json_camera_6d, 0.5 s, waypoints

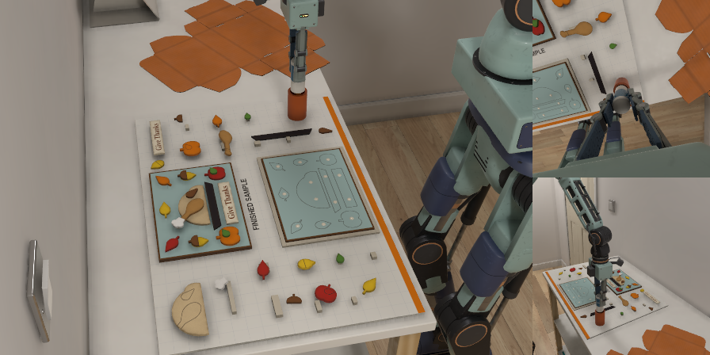R 68 -241 1607, 1 76 65, -19 -64 74, 30. Base. Camera 1018, -1 -75 -66
{"arm": {"position": [0.068, -0.241, 1.607], "rotation": [-0.982, 0.128, -0.139, -0.189, -0.641, 0.744], "gripper": 0.030}, "base": [0.000, 0.000, 0.000]}

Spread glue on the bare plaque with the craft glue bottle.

{"arm": {"position": [0.068, -0.233, 1.615], "rotation": [-0.982, 0.128, -0.140, -0.189, -0.641, 0.744], "gripper": 0.026}, "base": [0.000, 0.000, 0.000]}
